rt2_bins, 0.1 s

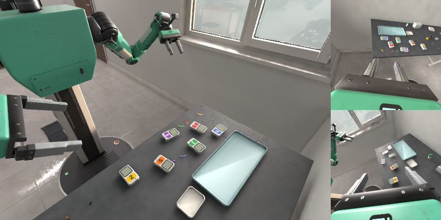R 570 -114 347, 7 84 -54, 97 -18 -16, 110. L 301 517 267, 75 -24 -62, -27 -96 5, 49. Camera 902 -140 589, -57 53 -63, 70 72 -2

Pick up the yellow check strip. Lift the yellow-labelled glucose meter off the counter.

0 128 128 128 128 128 128 0 141 130 120 131 142 136 210
